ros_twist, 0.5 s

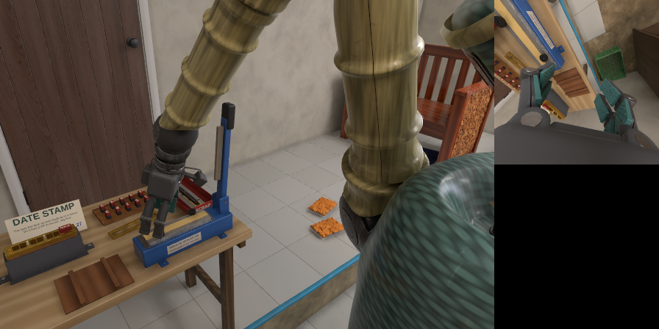R 502 -410 223, 26 -12 -96, 28 96 -5, 80. Base. Camera 415 259 695, -16 -87 -46, -98 18 0

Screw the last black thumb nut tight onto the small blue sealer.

finished: true
